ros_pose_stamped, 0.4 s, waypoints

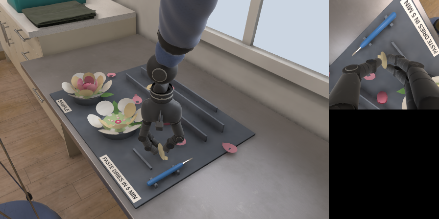R 371 -592 60, 1 0 -100, -43 91 -1, 11, tips 0 -17 176, 15 15 178, -15 16 178. Base. Camera -132 -900 634, 69 41 -60, 53 -85 3
pose: {position: {x: 0.3706, y: -0.5919, z: 0.0599}, orientation: {x: -0.218, y: 0.976, z: -0.002, w: 0.005}}
gripper: {position: 0.0106}
thumb: {thumb_x: 0.0000, thumb_y: -0.0175, thumb_z: 0.1763}
index: {index_x: 0.0152, index_y: 0.0152, index_z: 0.1781}
middle: {middle_x: -0.0152, middle_y: 0.0160, middle_z: 0.1780}
base: {forward: 0.0000, left: 0.0000, turn_left: 0.000}

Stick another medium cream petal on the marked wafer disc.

pose: {position: {x: 0.3703, y: -0.5921, z: 0.0614}, orientation: {x: -0.218, y: 0.976, z: -0.002, w: 0.005}}
gripper: {position: 0.0000}
thumb: {thumb_x: 0.0000, thumb_y: -0.0115, thumb_z: 0.1763}
index: {index_x: 0.0152, index_y: 0.0085, index_z: 0.1781}
middle: {middle_x: -0.0152, middle_y: 0.0092, middle_z: 0.1781}
